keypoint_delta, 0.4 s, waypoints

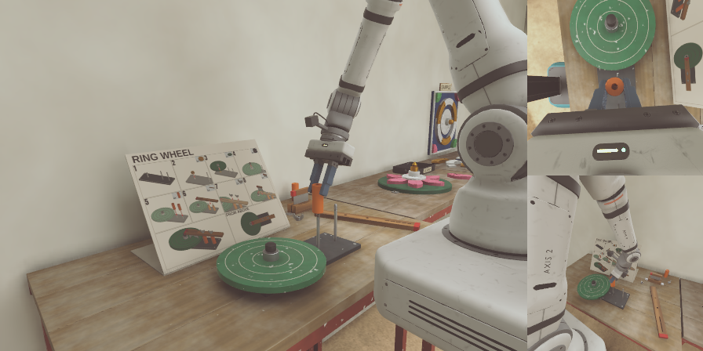R 127 205 793, -33 90 -29, -65 0 76, 26. Base. Camera 370, -1 20 98, 100 3 0

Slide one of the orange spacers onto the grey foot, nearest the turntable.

R500511500483501519516500481
